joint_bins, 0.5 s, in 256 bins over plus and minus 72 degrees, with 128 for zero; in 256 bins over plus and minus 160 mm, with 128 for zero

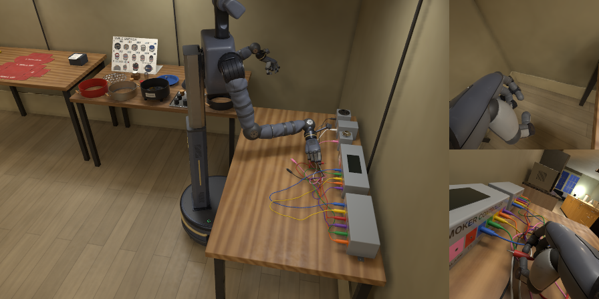R joints 13 12 -6 81 -49 -97 112, 487 -454 889, 19 -45 -88, -33 -87 37, 1, tips 18 34 106, 19 56 108, 6 45 64, -10 43 57, -22 41 52. L joints -11 35 17 128 35 -78 42, 441 350 1024, 14 -31 -94, -91 -42 0, 12, tips 17 -27 107, 17 -66 108, 6 -44 74, -10 -40 66, -21 -39 60. Torso joints 832. Base. Camera -182 -1757 2032, 11 79 -60, 99 -14 -1

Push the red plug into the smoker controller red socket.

145 127 129 102 127 135 136 0 128 128 128 128 128 128 128 128 128 128 128 128 128 128 128 128 128 128 128 128 128 128 33 128 128 128 128 128 128 128 128 128 128 128 128 128 128 128 128 128 128 128
